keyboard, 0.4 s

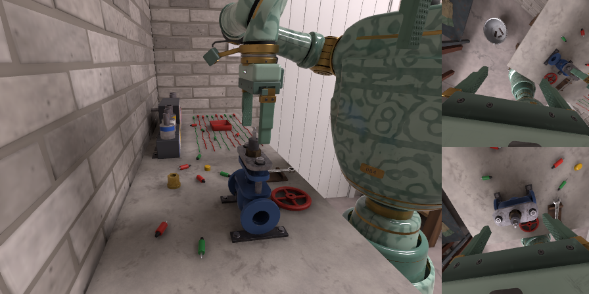R 67 125 444, 0 100 0, -15 0 99, 110. L 198 -22 174, 0 100 0, -48 0 87, 110. Base. Camera 334, 0 35 94, 100 0 0

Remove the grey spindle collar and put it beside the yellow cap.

R> f24 x75
